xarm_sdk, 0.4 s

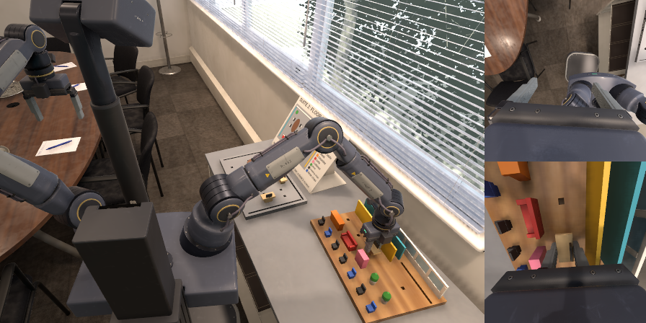R 48 -715 55, 0 0 -100, 15 -99 0, 29. L 277 269 514, 0 0 -100, 0 -100 0, 110. Base. Camera -568 -225 958, 79 -5 -62, -8 -100 -2
right.set_servo_cartesian([48.2, -715.1, 55.2, 179.9, -0.2, 8.6])
right.set_gripper_position(224)
left.set_servo_cartesian([276.5, 269.1, 513.6, -179.9, 0.1, 0.0])
left.set_gripper_position(850)
base.move(0.0, 0.0, 0.0)

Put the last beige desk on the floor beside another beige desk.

right.set_servo_cartesian([89.7, -683.4, 106.2, 180.0, -0.2, 4.3])
right.set_gripper_position(3)
left.set_servo_cartesian([276.3, 269.3, 513.7, -179.9, 0.0, 0.0])
